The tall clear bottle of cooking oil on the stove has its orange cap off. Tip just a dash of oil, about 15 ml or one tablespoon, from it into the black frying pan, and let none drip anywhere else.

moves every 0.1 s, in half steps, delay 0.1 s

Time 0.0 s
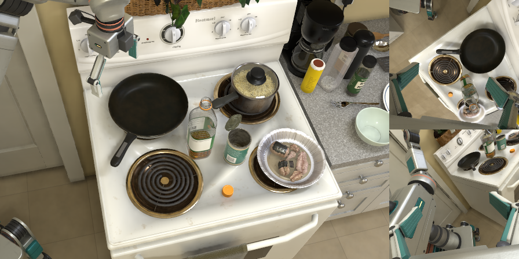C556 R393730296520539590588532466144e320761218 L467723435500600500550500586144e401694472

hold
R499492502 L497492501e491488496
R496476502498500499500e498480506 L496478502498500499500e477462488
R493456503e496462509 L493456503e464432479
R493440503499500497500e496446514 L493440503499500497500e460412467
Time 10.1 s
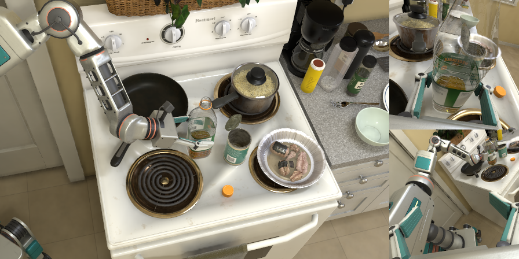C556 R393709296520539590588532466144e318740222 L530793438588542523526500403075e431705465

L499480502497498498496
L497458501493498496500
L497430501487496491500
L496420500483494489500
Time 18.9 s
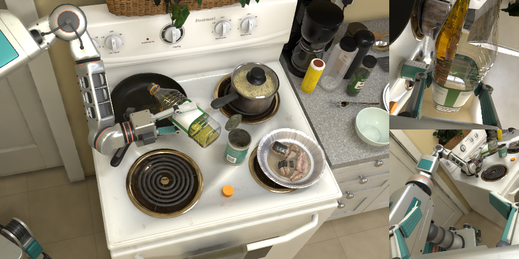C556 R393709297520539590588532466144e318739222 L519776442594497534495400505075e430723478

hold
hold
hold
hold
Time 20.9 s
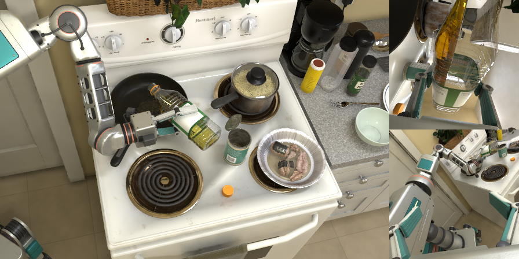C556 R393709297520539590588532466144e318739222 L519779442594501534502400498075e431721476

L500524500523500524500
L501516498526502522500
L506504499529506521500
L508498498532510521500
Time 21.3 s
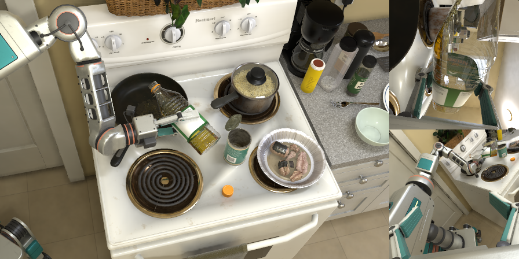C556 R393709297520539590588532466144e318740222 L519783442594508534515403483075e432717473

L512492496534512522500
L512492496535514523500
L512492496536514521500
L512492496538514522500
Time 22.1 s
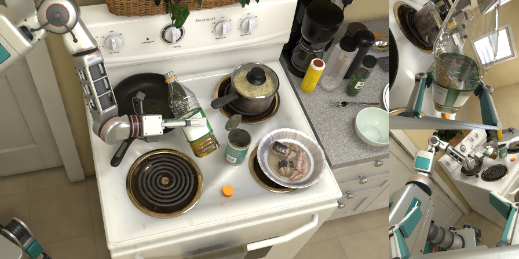C556 R393709297520539590588532466144e318739222 L523781440595519525530424443075e430704468

L511492498536512521500e489476495
L511492498536512521500e488484507
L512494496535514523500e487488509
L512492496536514521500e489488510
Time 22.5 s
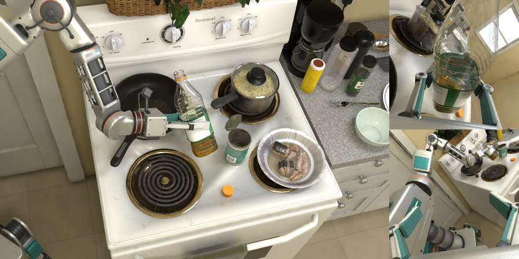C556 R393709297520539590588532466144e318740222 L525780440594527523534445424075e427698466

L512492496536514521500e490488505
L512492496536514521500e492490505
L512494496536514521500e493488500
L512494496538514522500e496492500
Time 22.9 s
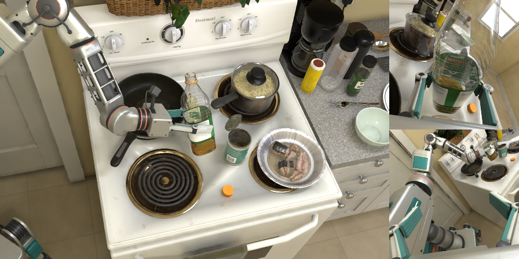C556 R393709297520539590588532466144e318740222 L528779439592534522533468411075e426696466

L510502495538514522500e498498499
L509526497534514522500e508520505
L509550497527512517500e521536501
L506568499520508513500e528542494
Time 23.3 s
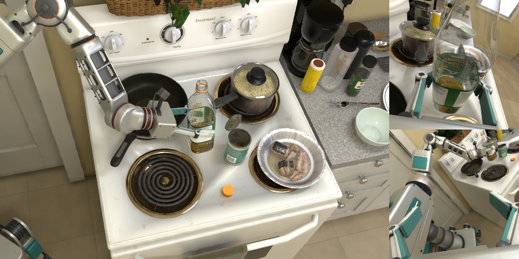C556 R393709296520539590588532466144e318740222 L529782438589540523529491405075e427698466

L506566499515506507500
L501552498508504505500
L500534500505504503500
L500518500503502502500
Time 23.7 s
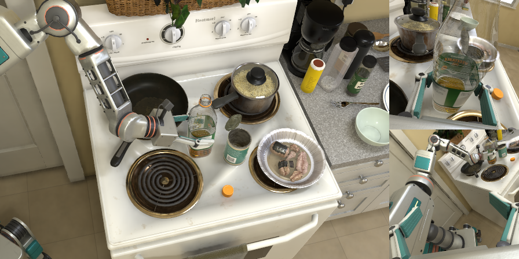C556 R393709296520539590588532466144e318740222 L530792438588542523526498404075e431704464

hold
L498502499
hold
hold
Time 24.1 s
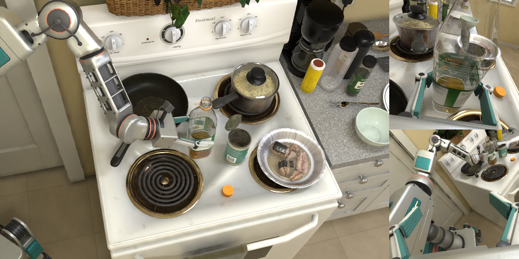C556 R393709296520539590588532466144e318740222 L530793438588542523526500403075e431704463

hold
hold
hold
hold
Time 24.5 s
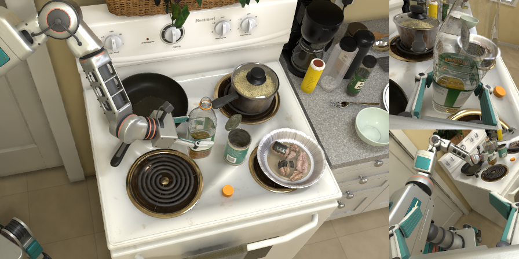C556 R393709296520539590588532466144e318740222 L530793438588542523526500403075e431704463

hold
hold
hold
hold
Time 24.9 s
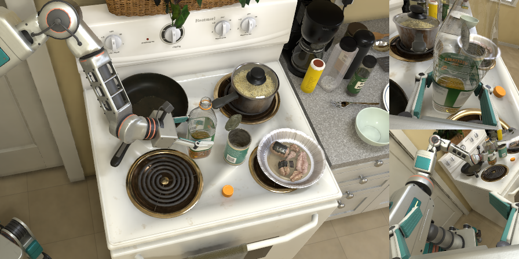C556 R393709296520539590588532466144e318740222 L530793438588542523526500403075e431704463

hold
hold
hold
hold
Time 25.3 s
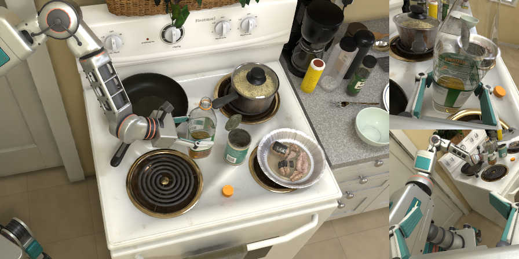C556 R393709296520539590588532466144e318740222 L530793438588542523526500403075e431704463

hold
hold
hold
hold
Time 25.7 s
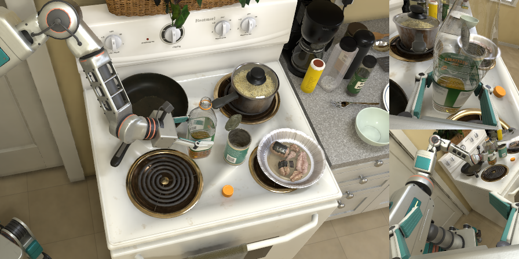C556 R393709296520539590588532466144e318740222 L530793438588542523526500403075e431704463

hold
hold
hold
hold
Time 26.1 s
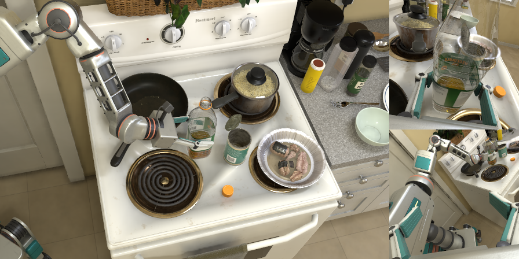C556 R393709296520539590588532466144e318740222 L530793438588542523526500403075e431704463

hold
hold
hold
hold
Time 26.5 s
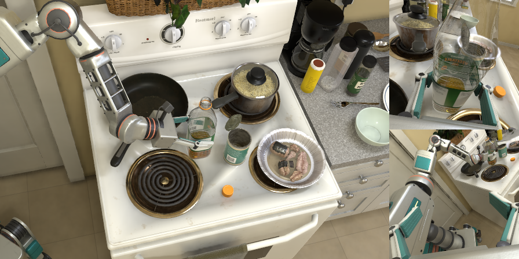C556 R393709296520539590588532466144e318740222 L530793438588542523526500403075e431704463

hold
hold
hold
hold
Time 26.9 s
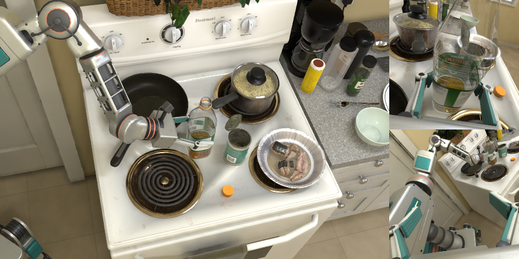C556 R393709296520539590588532466144e318740222 L530793438588542523526500403075e431704463

hold
hold
hold
hold
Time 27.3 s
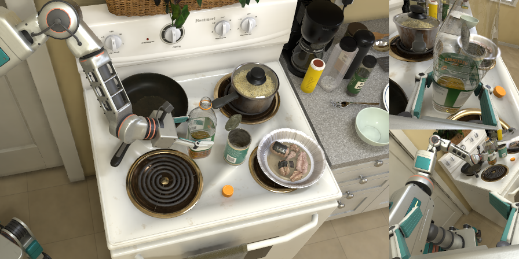C556 R393709296520539590588532466144e318740222 L530793438588542523526500403075e431704463

hold
hold
L500502500502500501540
L500502500502500501540
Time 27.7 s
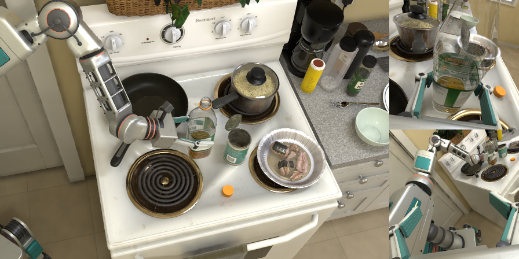C556 R393709296520539590588532466144e318740222 L530793438588542523526500403075e431704463

L500502500500500500540
L500500500500500500540
hold
L500498500
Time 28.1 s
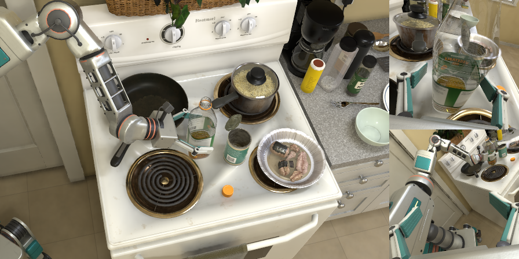C556 R393709297520539590588532466144e318740222 L530793438588542523526500403117e432704463

hold
hold
L482490495
L458480487
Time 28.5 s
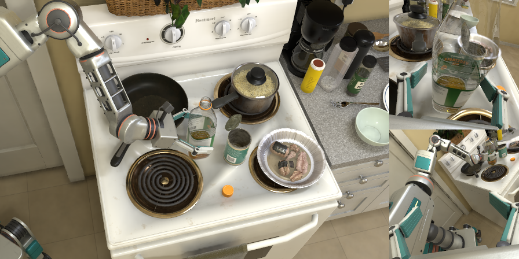C556 R393709297520539590588532466144e318740222 L530793438588542523526500403117e431704463

L429466481
L412456474
L403452473
L405454474
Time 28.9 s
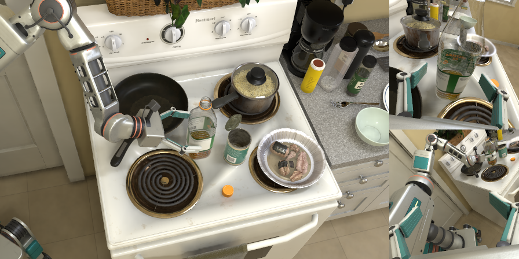C556 R393709297520539590589532466144e318740222 L516787435588542523525500403117e426697466

L420460477e469474525
L438468482e478494531
L462482490e487506527
hold
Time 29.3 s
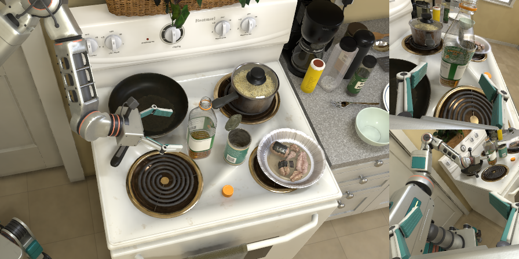C556 R393709297520539590588532466144e318740222 L505781431588542523525500403117e422694471

hold
hold
hold
hold
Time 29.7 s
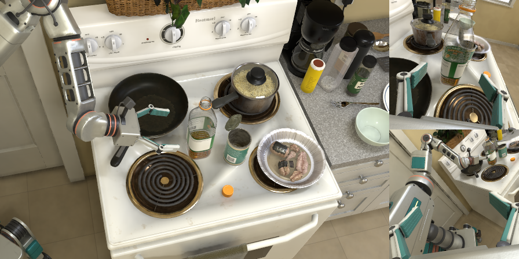C556 R393709296520539590588532466144e318740222 L504780431588542523526500403117e422695472

hold
hold
hold
hold
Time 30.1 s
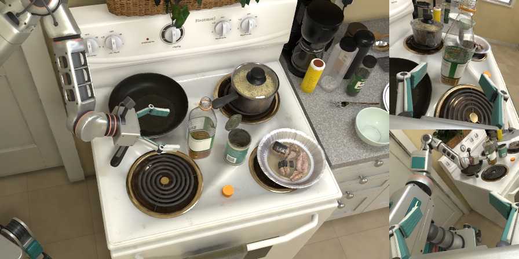C556 R393709296520539590588532466144e318740222 L504780431588542523526500403117e422695472

hold
hold
hold
hold
